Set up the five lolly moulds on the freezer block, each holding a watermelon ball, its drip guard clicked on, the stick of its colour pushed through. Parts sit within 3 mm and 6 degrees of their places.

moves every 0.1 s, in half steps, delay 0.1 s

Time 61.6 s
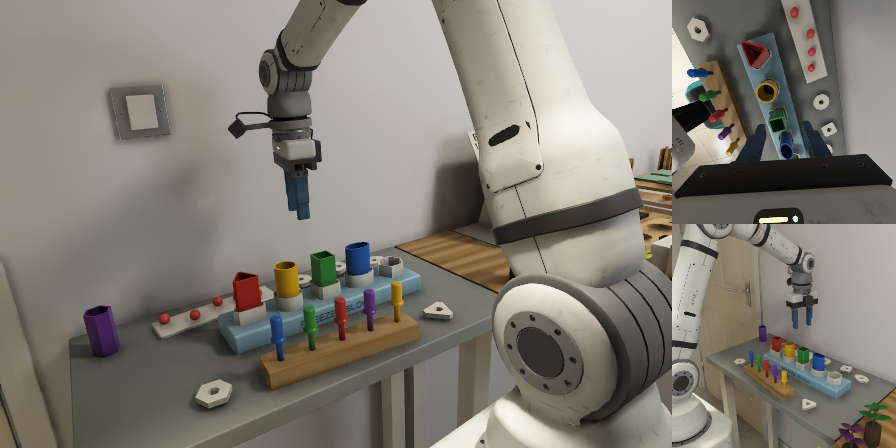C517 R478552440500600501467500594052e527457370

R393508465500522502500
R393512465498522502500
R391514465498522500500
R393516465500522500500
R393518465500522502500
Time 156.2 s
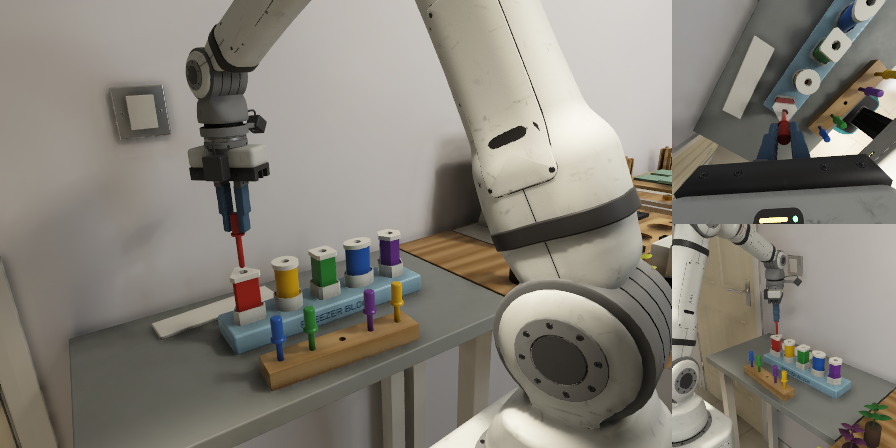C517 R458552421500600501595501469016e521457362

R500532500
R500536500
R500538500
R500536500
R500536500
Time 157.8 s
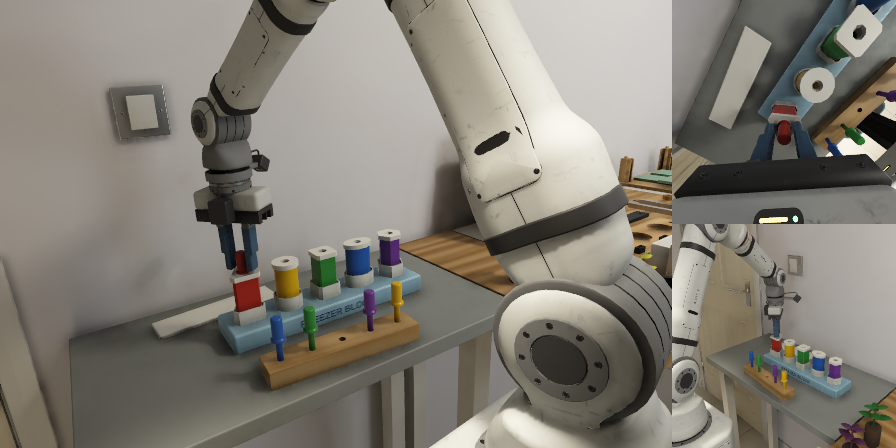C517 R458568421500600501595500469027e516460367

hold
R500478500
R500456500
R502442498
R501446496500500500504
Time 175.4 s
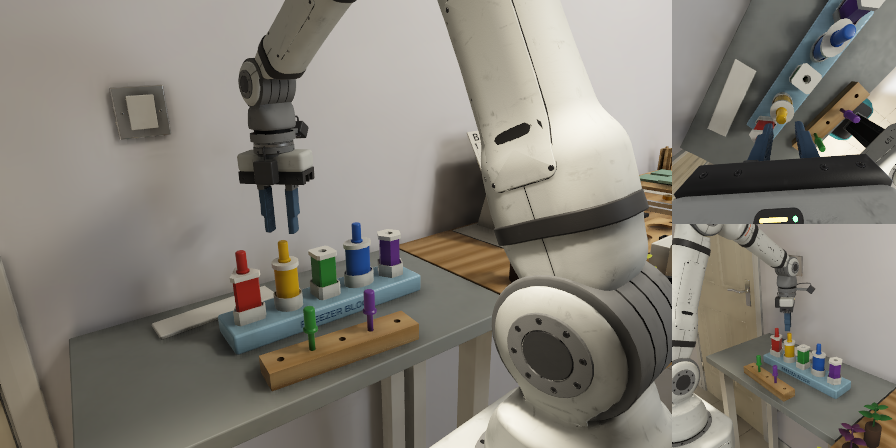C517 R475555428500600501595501469031e528455363

R535500405
R536512401
R535534407
R530550420
R521560443
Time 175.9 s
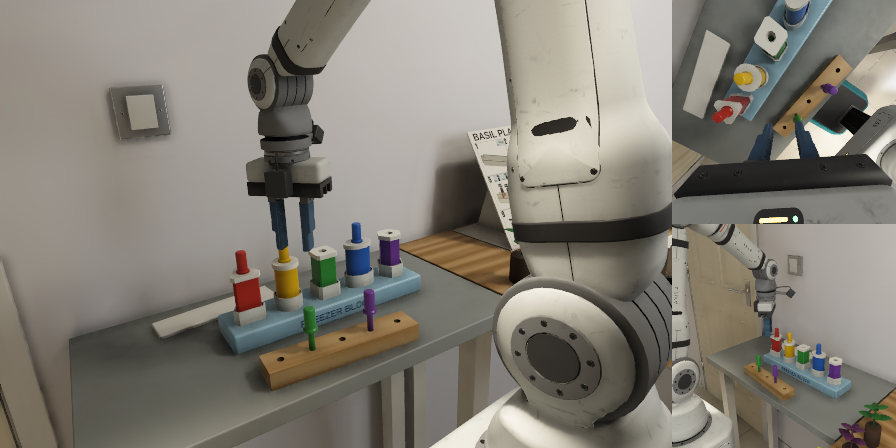C517 R483557407500600501595501469031e538450348

R514562464
R506552483
R503536494
R500516500
R500506500
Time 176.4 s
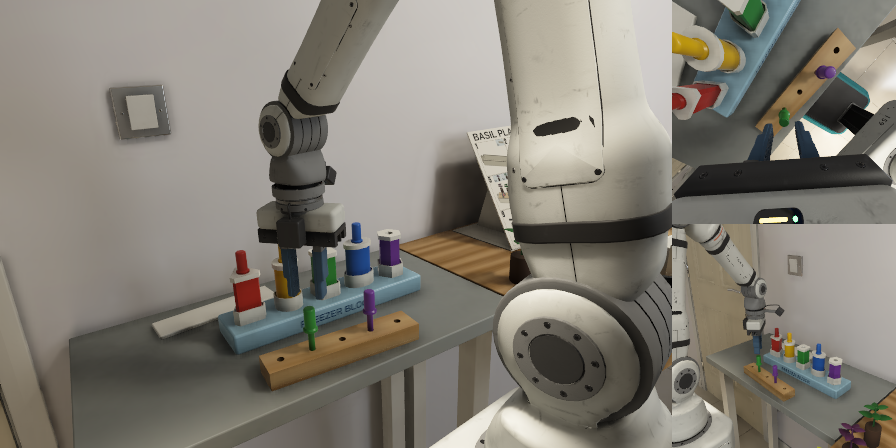C517 R486570398500600501595500469031e536450349

hold
hold
hold
R500512500
R500524500
R500534500
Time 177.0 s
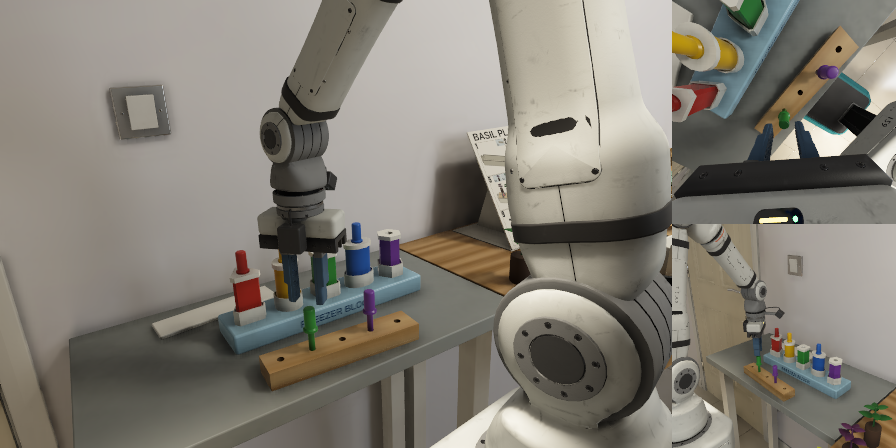C517 R486573398500600501595501469031e536450349

R500534500
R500532500
R500528500
R500522500
R502514500500500500479
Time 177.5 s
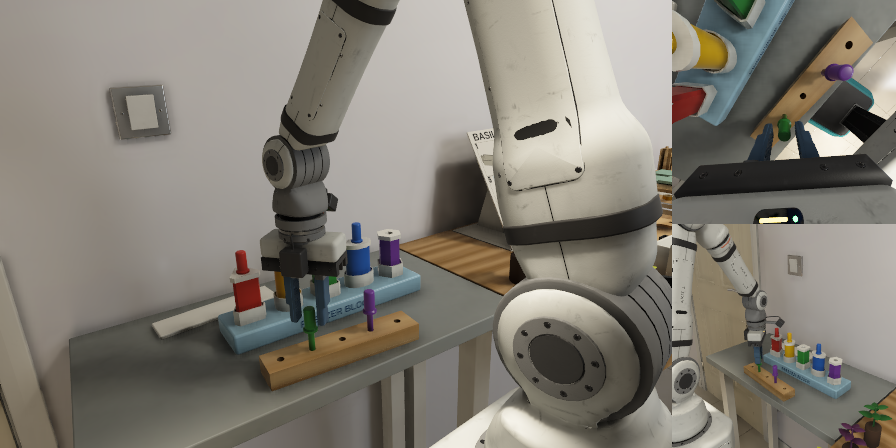C517 R486581398500600500595500469031e531452354

R500506500
hold
hold
R500500500
hold
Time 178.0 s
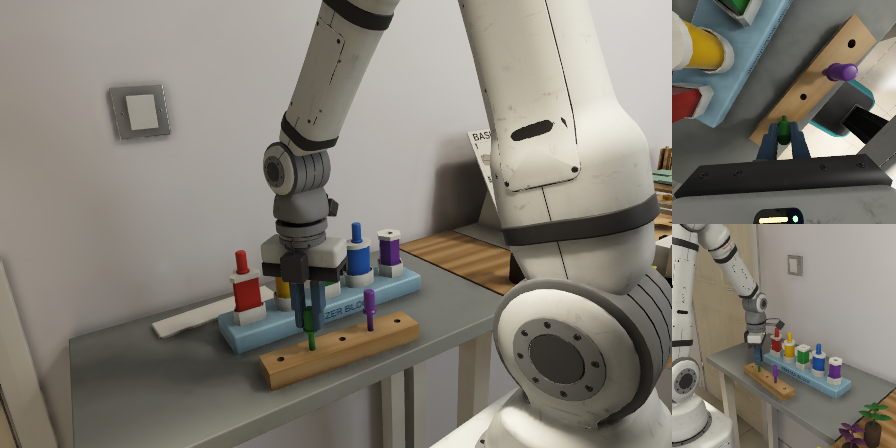C517 R486582398500600500595500469016e530453355

hold
R500500500500500500493
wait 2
R500478500
R500454500
R500422504
R501404508
R501398526
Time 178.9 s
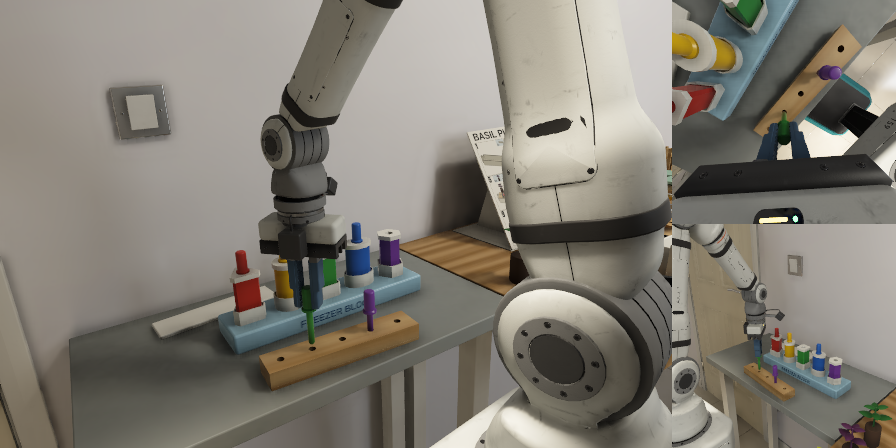C517 R486571398499600501595501469016e534451351

R503408544
R507428570
R507448588
R508472602
R509488608
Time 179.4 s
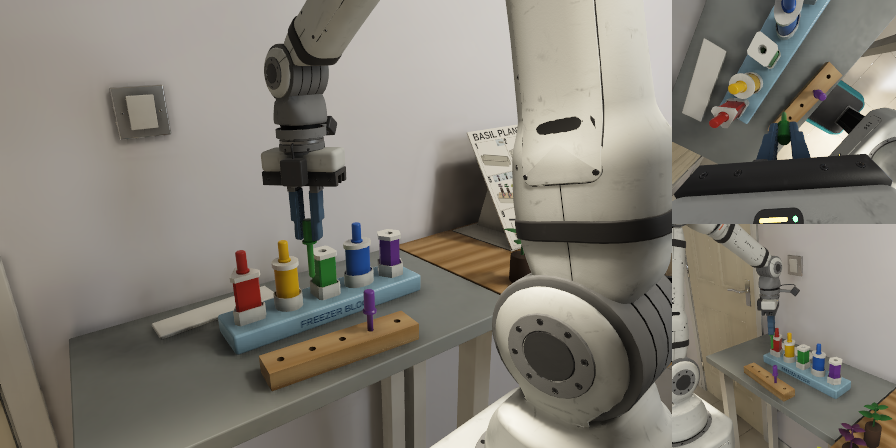C517 R487552414499600500595501469016e540450348

R509498604
R509500592
R507502574
R505502556
R502500536
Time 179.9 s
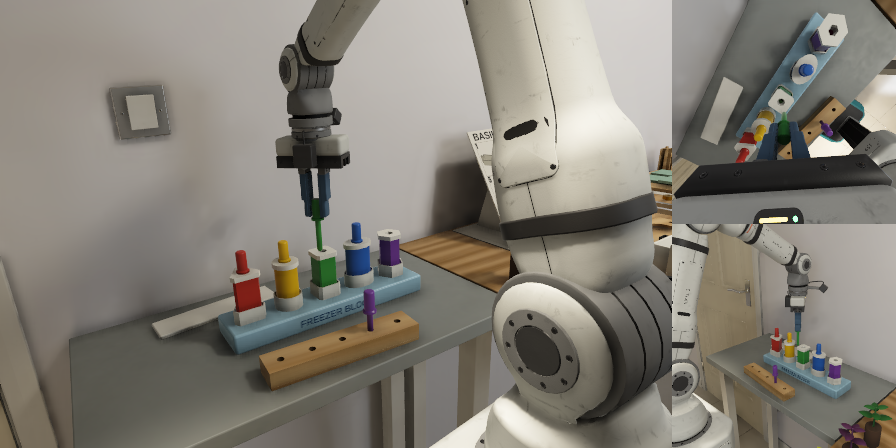C517 R489552436500600500595500469016e534454363

R500498520
R501500508
R500500504
hold
hold
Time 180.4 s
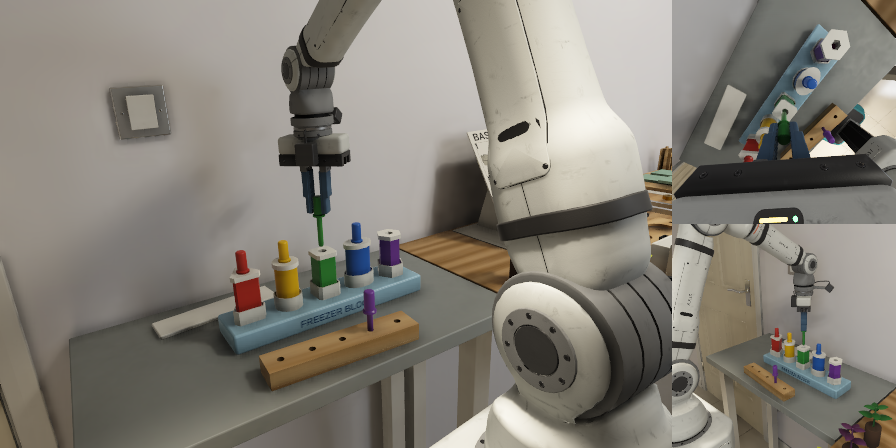C517 R490552440500600500595500469016e532455366

hold
R502506500
R504514500
R504524500
R502532500
R500536500502500500500
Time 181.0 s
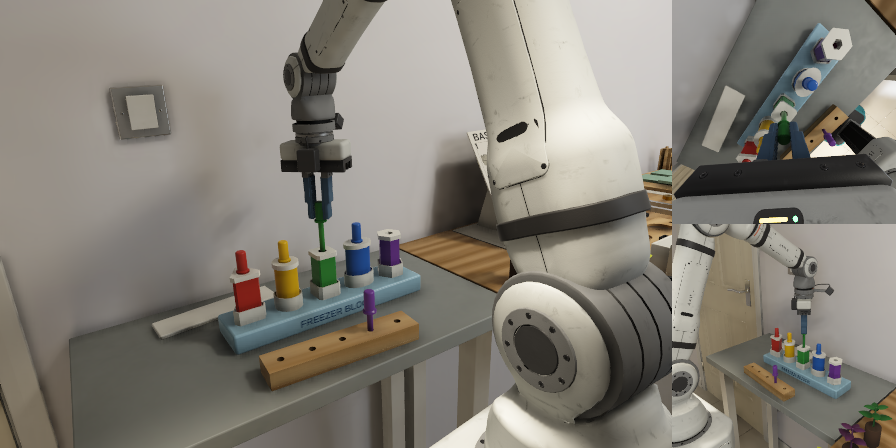C517 R490555440500600500595500469016e532455367

R500538500
R500536498
R500536500
R500532500
R500530500
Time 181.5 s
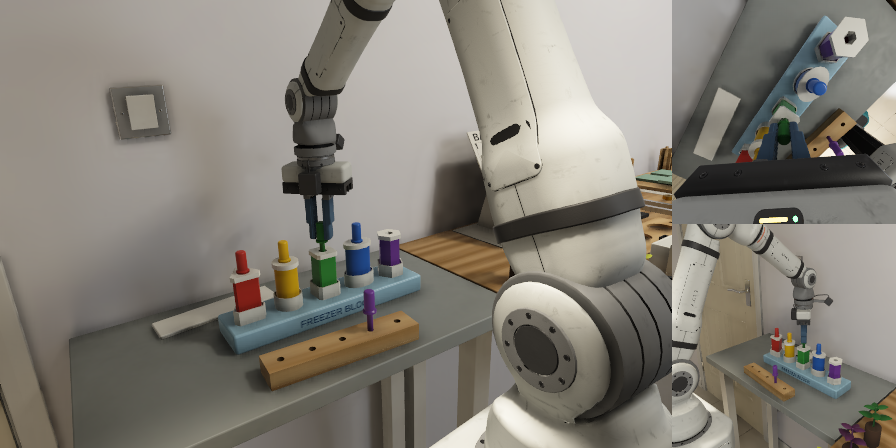C517 R490564441500600501595500469016e530457370

R502520500
R500512500
hold
hold
hold
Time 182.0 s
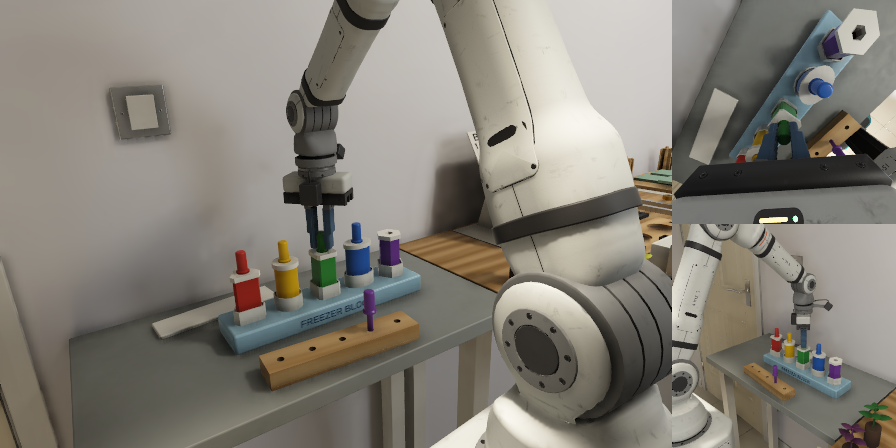C517 R490568440500600501595501469016e529458372

R502502500500500500511
hold
hold
R500500502
hold
R500498500
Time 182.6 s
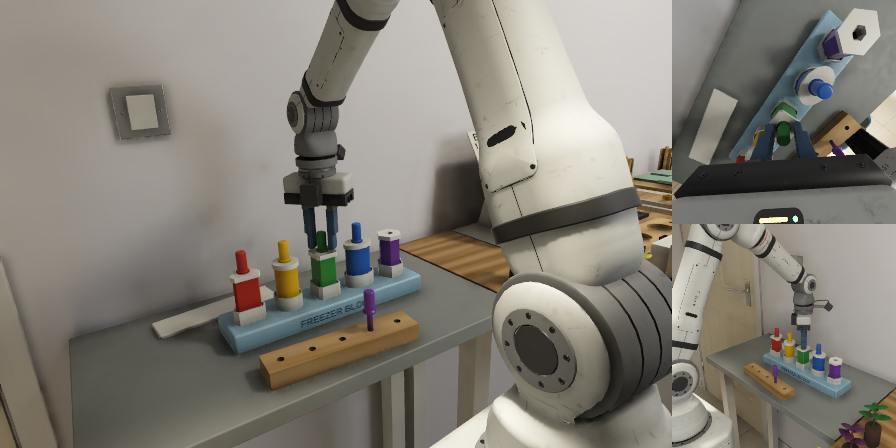C517 R490568441500600501595501469027e529458372

hold
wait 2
R500478500
R500454500
R502434498
R503432494500500500504
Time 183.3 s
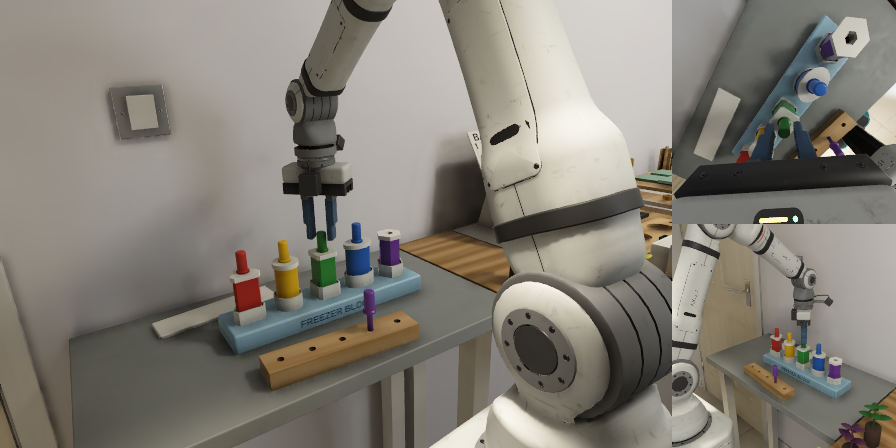C517 R490562441500600501595501469027e530457371

R508444487
R515462476
R528480452
R540490433
R550506415
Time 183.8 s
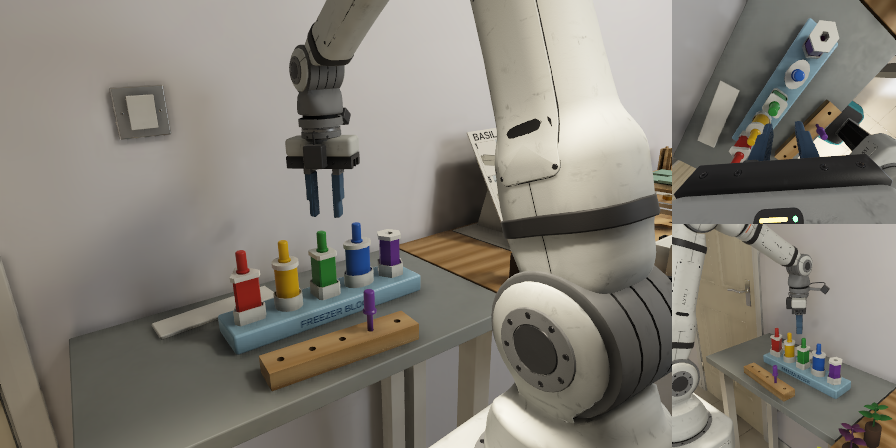C517 R494552434500600501595501469031e535453361

R555522409
R552544413498500498500
R547558422
R533568444
R522568465
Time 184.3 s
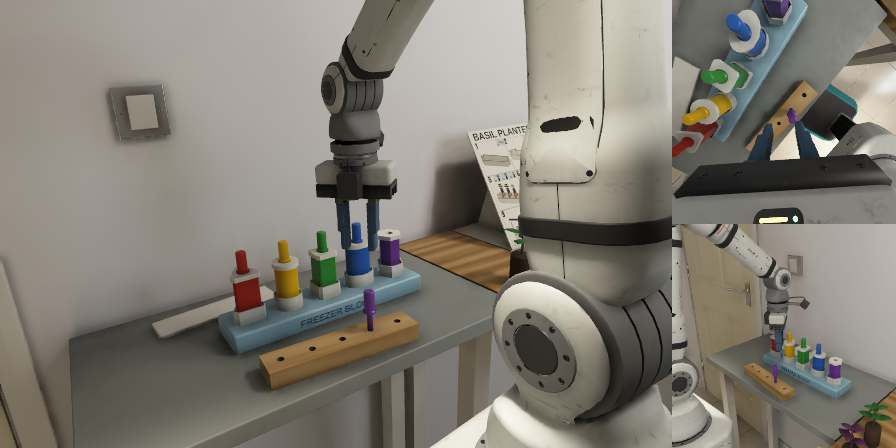C517 R507561413500600501595500469031e544449346

R510554485
R503536494
R500518498
hold
hold
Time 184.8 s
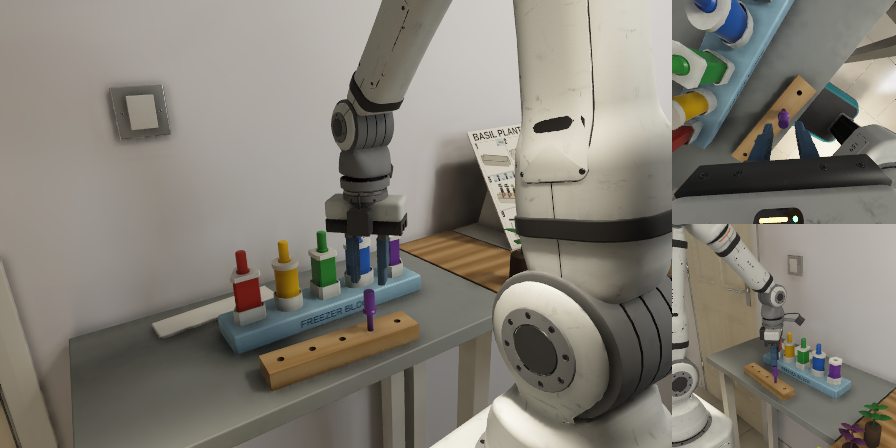C517 R509571410500600501595500469031e542450349

R500500500
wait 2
R500510500
R500520498
R500532498
R500536498
R500534500
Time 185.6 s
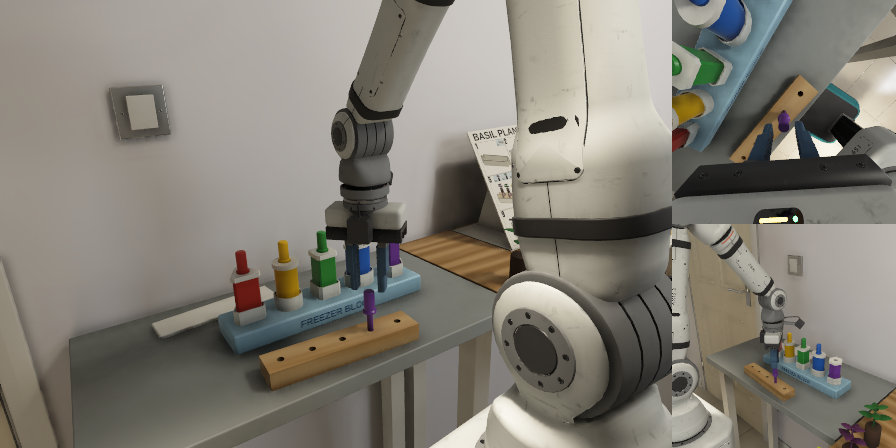C517 R509575410500600501595500469031e541450352

R500528500
R500520500
R500512500
R500506500
hold
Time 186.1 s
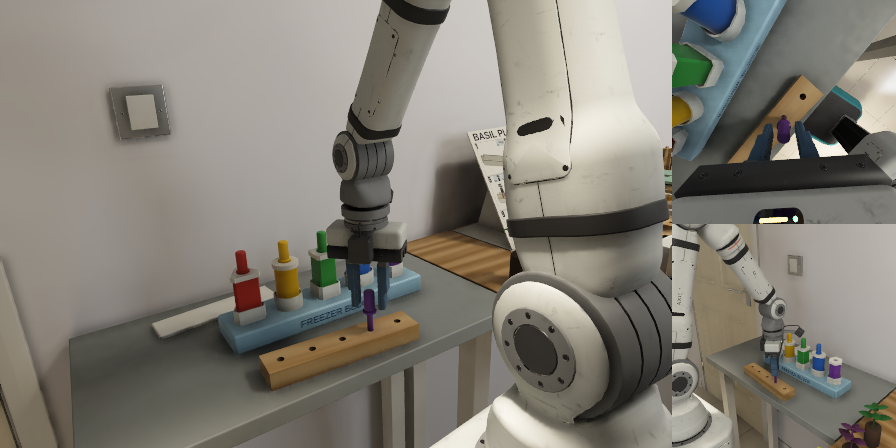C517 R509582410500600501595500469031e538452357

hold
R500498500500500500478
R500500500
hold
hold
hold
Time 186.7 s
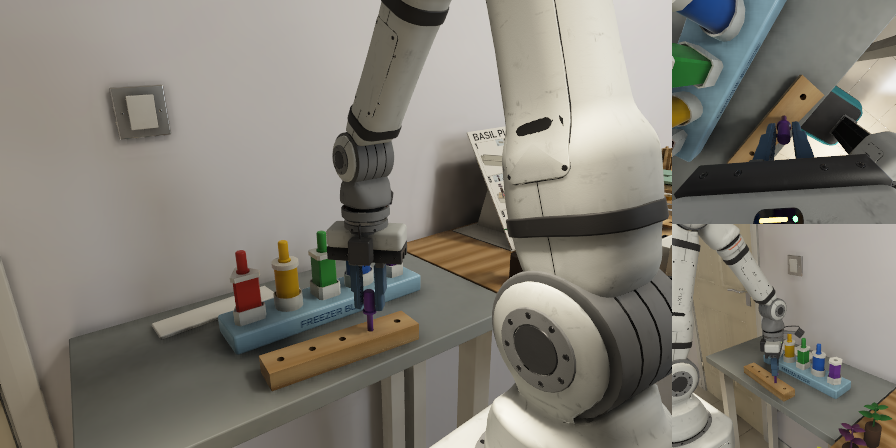C517 R509582410500600501595500469018e538452357

hold
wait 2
R500480500
R500456500
R500426504
R503408510
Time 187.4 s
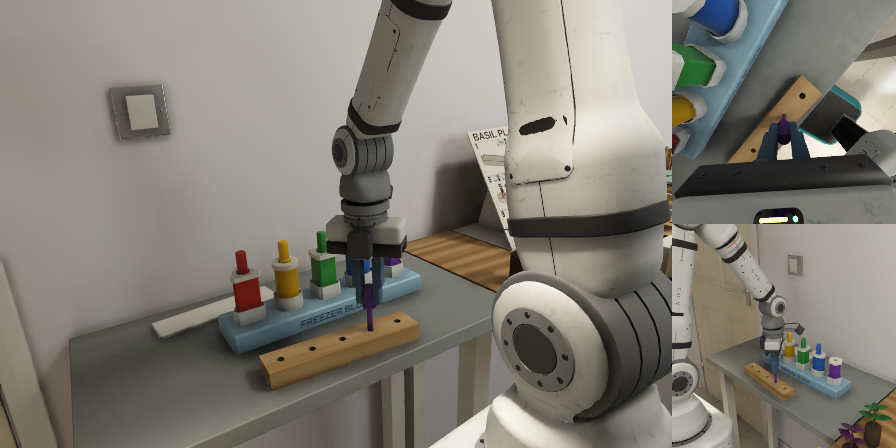C517 R509578410500600501595500469016e540451354

R507402525
R511410543
R516428567
R520446584
R524468596500500500500
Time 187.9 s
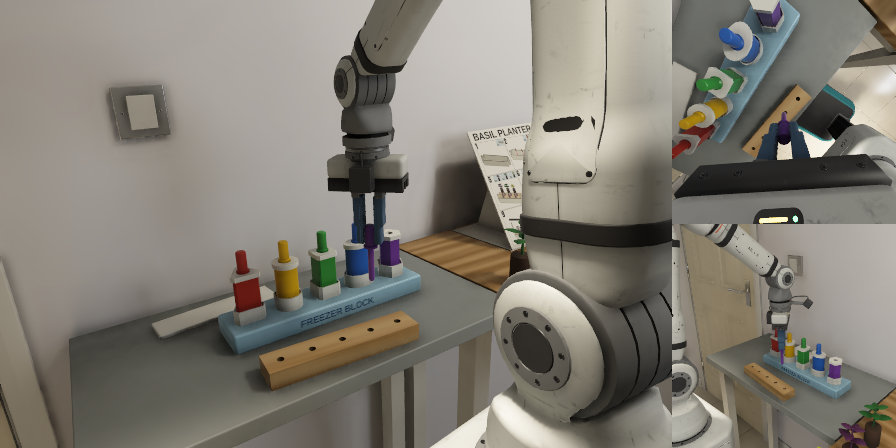C517 R511556418500600501595500469016e545449345

R524482600
R527494602
R527498602
R526500596
R523500586
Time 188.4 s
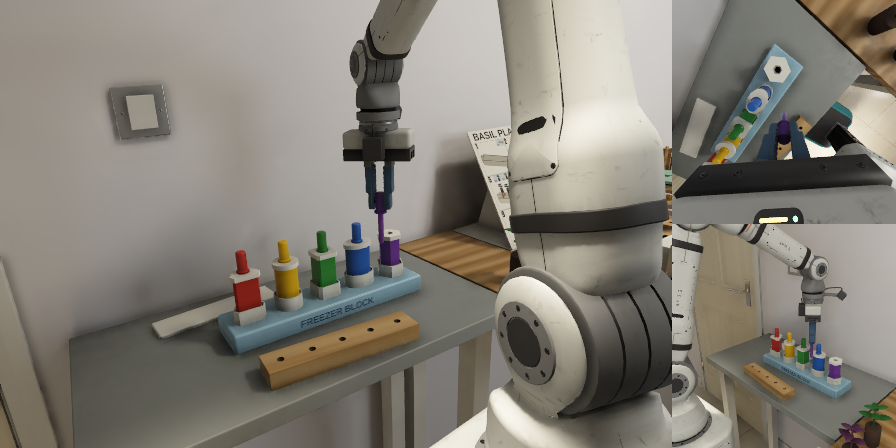C517 R517551442500600500595500469016e542452362

R518500568
R513500553
R508500533
R504500518
R503500508
